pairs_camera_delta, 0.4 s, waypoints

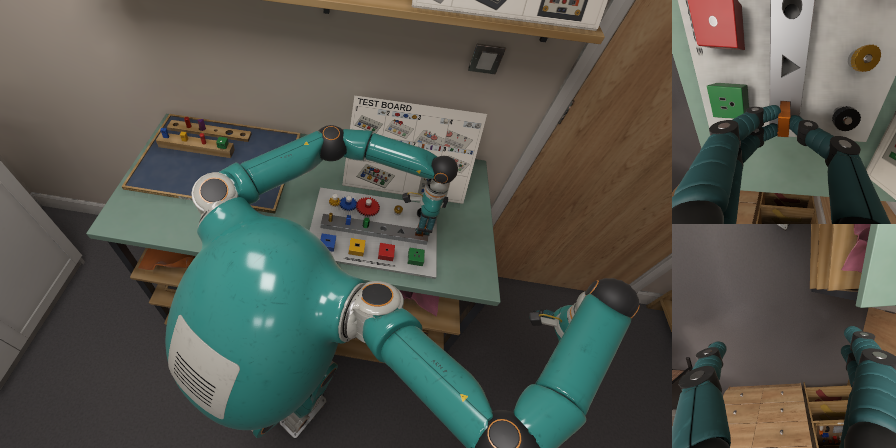R 445 266 844, -6 60 80, 17 -78 60, 126, tips 0 -75 146, 12 74 147, -12 74 147. L 261 7 1197, -6 62 78, 15 -77 63, 7, tips 0 12 145, 12 -12 147, -12 -12 147. Base. Camera 1824, 5 -60 -80

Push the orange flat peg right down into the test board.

R: position x=+0 y=+0 z=+0 index index_x=+0 index_y=+0 index_z=+0 middle middle_x=+0 middle_y=+0 middle_z=+0 | L: position x=+0 y=+4 z=+5 rotation rx=-0.8 ry=+0.3 rz=-0.5 grip=-7 thumb thumb_x=+0 thumb_y=-13 thumb_z=-6 index index_x=+0 index_y=+10 index_z=-4 middle middle_x=+0 middle_y=+10 middle_z=-4 | base forward=+0 left=+0 turn_left=+0.0
